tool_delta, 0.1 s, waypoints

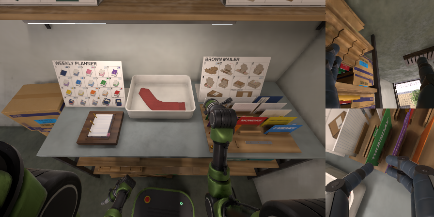R 278 571 409, 42 82 39, 44 19 -88, 21, tips 0 -19 145, 12 18 146, -12 18 147. L -350 1062 89, -48 87 14, -52 -16 -84, 126, tips 0 75 145, 12 -74 147, -12 -74 147. Base. Head 6 53. Camera 1522, 0 80 61, 100 0 0

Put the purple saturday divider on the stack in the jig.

R544532527468465533499t500501500i500499500m500500500 L500500501499500499500 B500500500 E495498
